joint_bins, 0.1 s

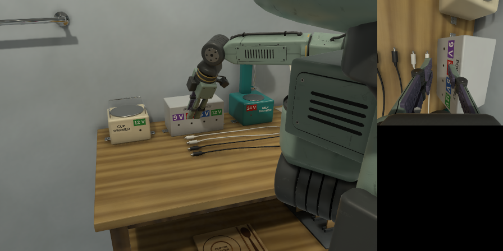R joints 72 108 -90 101 93 -60 -43, 820 -165 115, 50 3 -86, 84 -24 48, 30. Torso joints 568. Base. Camera 32 341 458, 78 -48 -39, -54 -84 -3

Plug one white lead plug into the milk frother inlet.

117 127 124 113 136 115 124 64 128 128 128 128
